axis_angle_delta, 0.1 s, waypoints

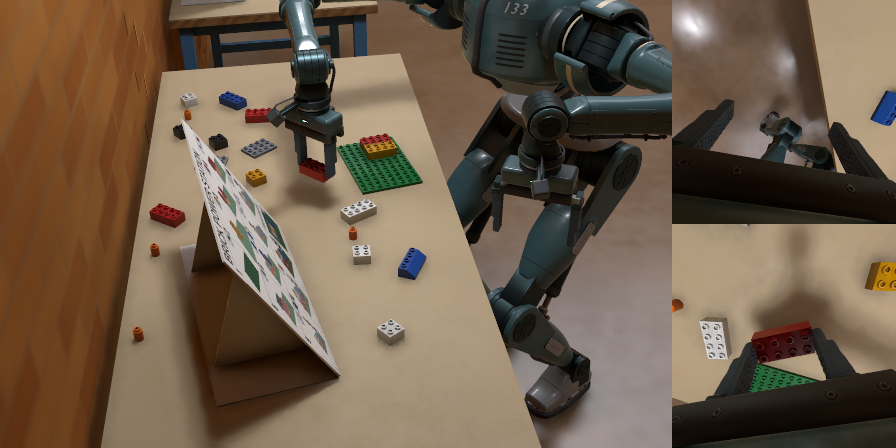R 489 -86 76, 1 0 -100, 24 -97 0, 62. L 370 379 127, 0 1 -100, 51 -86 -1, 110. Base. Camera 1271 1176 977, -45 -69 -58, -82 57 -4

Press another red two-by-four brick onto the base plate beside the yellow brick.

right position: -6.4 -0.4 0.6; rotation: -0.01 0.03 1.00 20.4; gripper: 5.4
left position: 0.0 0.0 0.0
base: -0.1 0.0 0.0
